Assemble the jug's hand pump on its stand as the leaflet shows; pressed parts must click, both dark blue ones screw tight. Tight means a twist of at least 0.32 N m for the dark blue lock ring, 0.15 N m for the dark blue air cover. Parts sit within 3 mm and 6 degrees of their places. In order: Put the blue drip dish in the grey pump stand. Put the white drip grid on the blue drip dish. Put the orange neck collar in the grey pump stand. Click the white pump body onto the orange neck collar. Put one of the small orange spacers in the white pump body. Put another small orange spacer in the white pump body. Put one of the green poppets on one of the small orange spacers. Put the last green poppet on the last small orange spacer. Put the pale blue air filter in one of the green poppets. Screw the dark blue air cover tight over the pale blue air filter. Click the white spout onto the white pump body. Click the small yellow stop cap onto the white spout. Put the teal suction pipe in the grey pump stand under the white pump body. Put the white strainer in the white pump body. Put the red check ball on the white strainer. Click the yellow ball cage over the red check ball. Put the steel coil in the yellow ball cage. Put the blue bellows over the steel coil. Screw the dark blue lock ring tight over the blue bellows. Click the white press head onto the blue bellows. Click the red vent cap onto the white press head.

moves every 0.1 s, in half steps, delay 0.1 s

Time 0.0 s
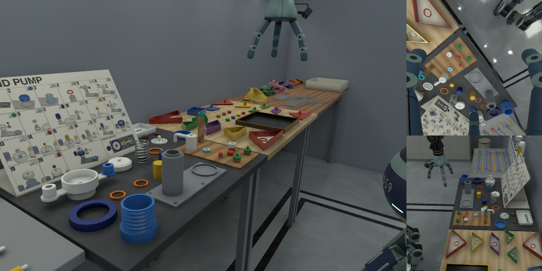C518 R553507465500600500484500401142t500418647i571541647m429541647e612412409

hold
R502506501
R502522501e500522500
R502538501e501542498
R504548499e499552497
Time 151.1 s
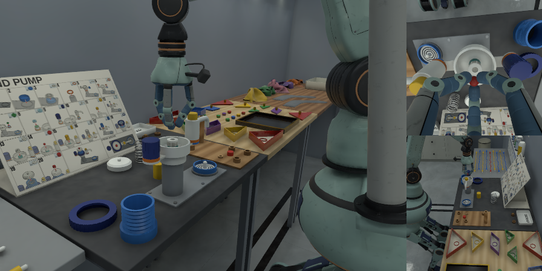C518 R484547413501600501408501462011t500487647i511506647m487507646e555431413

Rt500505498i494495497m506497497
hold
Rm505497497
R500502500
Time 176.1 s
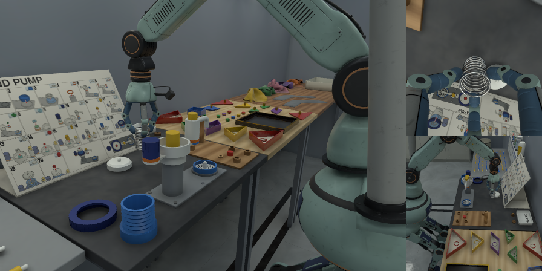C518 R457564461500600500433500426040t500472646i525514646m476514646e524456433

R545422422500520500500
R549434415499520497500
R550440413499520497500
R550440411498520499500
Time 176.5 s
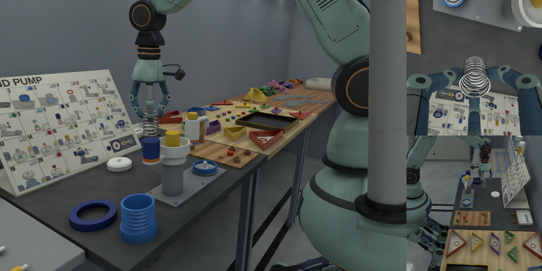C518 R468546441500600501421500439040t500472646i525514646m476514646e541439421

R553442410498520499500
R553444410499520497500
R550452413499518497500
R545464422498514499500
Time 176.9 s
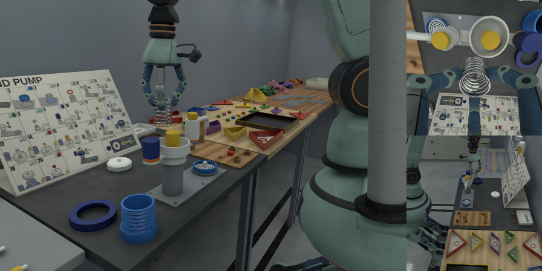C518 R478535423500600501414500450040t500472646i525514646m476514646e553432415

R531488445
R516512470499502497500
R504514487
R501506498
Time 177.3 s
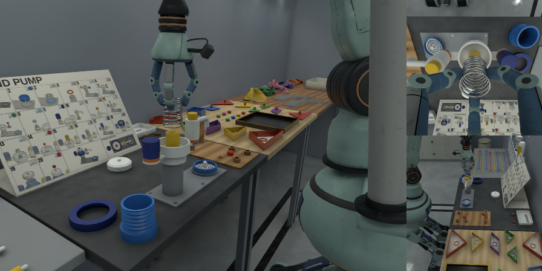C518 R484533413500600500411500454040t500472646i525514646m476514646e561429413

hold
hold
R500508500
R499516502
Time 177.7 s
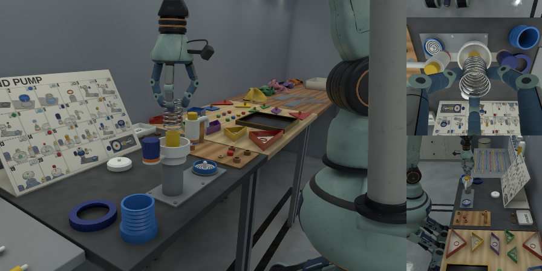C518 R484534413500600500411500454040t500472646i525514646m476514646e561429413

R499518502
R500516500
R500520500
R500526500
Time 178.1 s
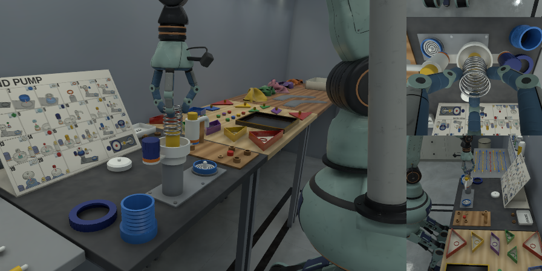C518 R484538413500600500411500454040t500472646i525514646m476514646e559430413

R500536500
R500542500
R502536501
R500522500
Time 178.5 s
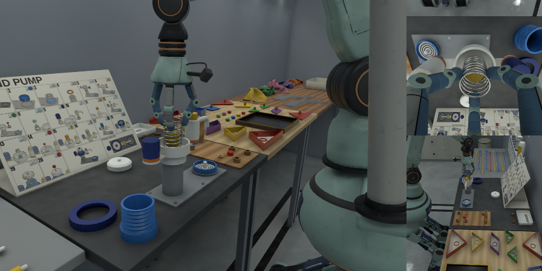C518 R484546413501600500411501454040t500472646i525514646m476514646e555431413

hold
hold
hold
Rt500512496i484492494m514490494
Rt500504498i494497498m505497498
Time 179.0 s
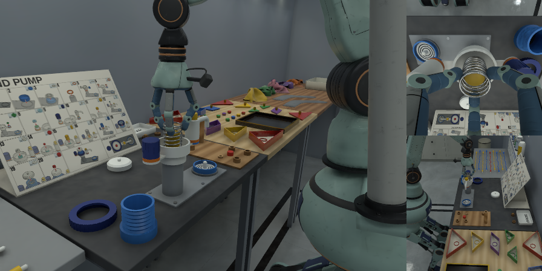C518 R484548413500600500411500454040t500472646i525514646m476514646e553432413

Rt500499500i501500500m499501500
Rt500497500i503501500m498502500
Rt500495500i504502500m496502500
Rt500483500i514509500m485509500
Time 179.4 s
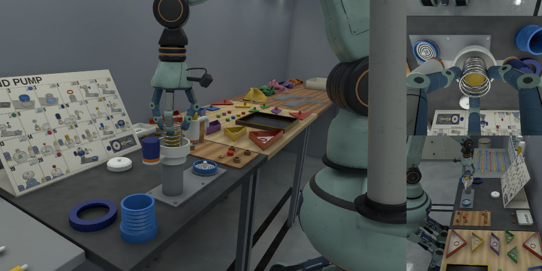C518 R484548413500600500411500454046t500469646i528515646m474515647e553432413

Rt500486500i512507500m487507500
Ri508505500
hold
hold
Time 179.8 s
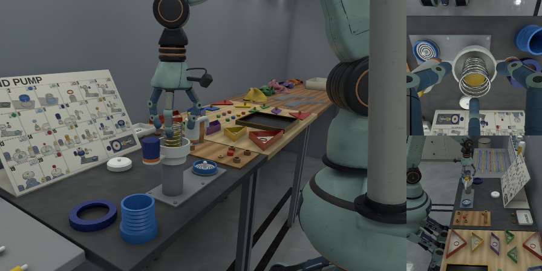C518 R484548413500600500411500454074t500455646i539522646m461522647e553432413

R500498500
R500484500
R499466497
R494458481
R487460458
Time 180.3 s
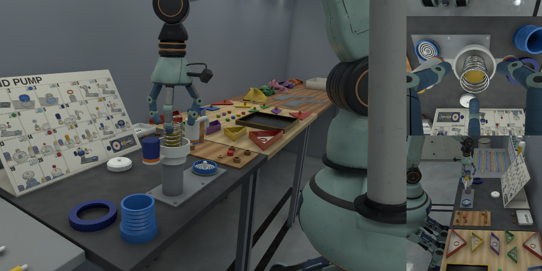C518 R484544413500600500411500454074t500454646i539523646m461523647e555431413

R475478429
R466498405
R463516393
R465532396
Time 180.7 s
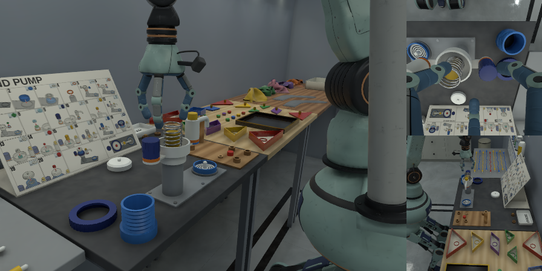C518 R479539398501600500411501454075t500454646i539523646m461523647e553432410

R469556408499498502500
R475578422
R483590448
R490592472
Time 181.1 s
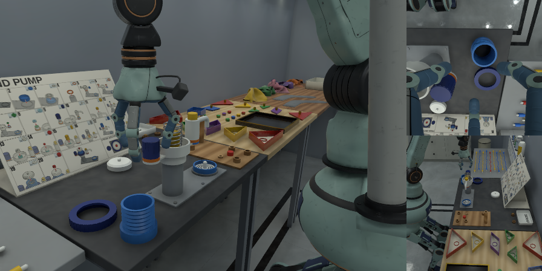C518 R473550378500600501412501453075t500454646i539523646m461523647e540438402

R496574488
R499548497
R502524501
hold
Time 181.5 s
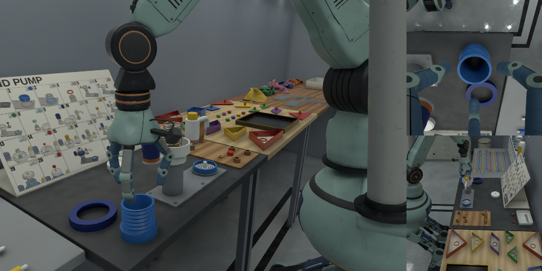C518 R471566374500600500412500453075t500454646i539523646m461523647e530444398

R500502500
hold
R500502500
R500514500
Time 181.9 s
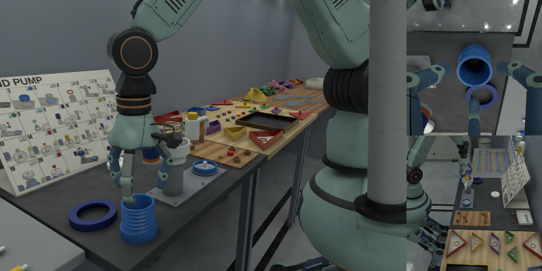C518 R471568374500600500412500453075t500454646i539523646m461523647e530445398

R498530499
R498548499
R500556500
R500550500
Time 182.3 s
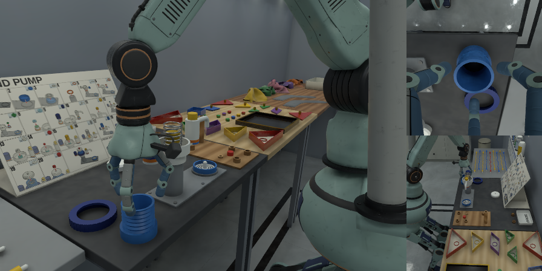C518 R471574374500600500412500453075t500454646i539523646m461523647e526448397

R500536500
R500520500
hold
hold
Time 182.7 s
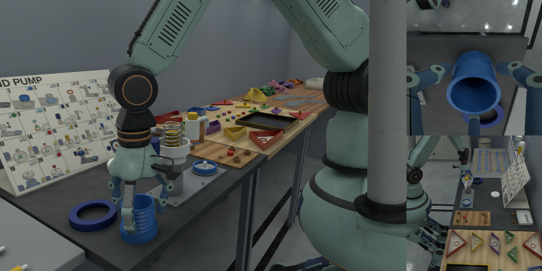C518 R471582374500600500412500453075t500454646i539523646m461523647e522452395

R500500500t500505500i496498500m504498500
R500502500
Rt500505500i496498500m504498500
Rt500505500i496497500m504497500
Rt500505500i496497500m504497500
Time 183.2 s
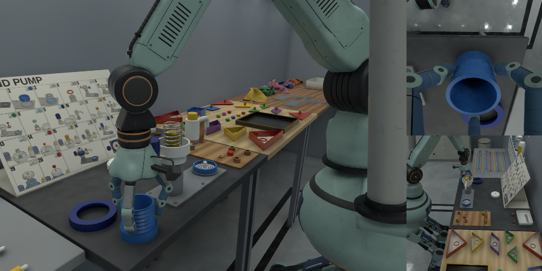C518 R471582374500600500412500453067t500459646i536521647m464521647e521452396

Rt500505500i496497500m504497500
Rt500503499i496498499m504498499
R500498500t500509498i488493497m512493497
R500484500t500515495i480489493m520489493
R500466500t500517495i479488492m522488492
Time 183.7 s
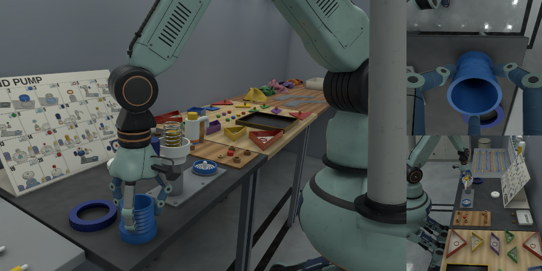C518 R471582374500600500412500453060t500463646i533519647m467519647e522452396

R500440500
R500414500
R499392502
R501384504
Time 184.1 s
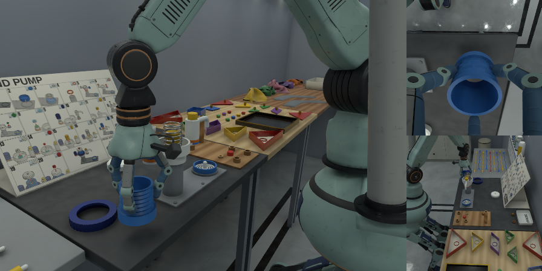C518 R471566374500600500412500453058t500464646i533518646m467519646e532443399

R506384515
R511386531
R519402559
R526422580501502498500
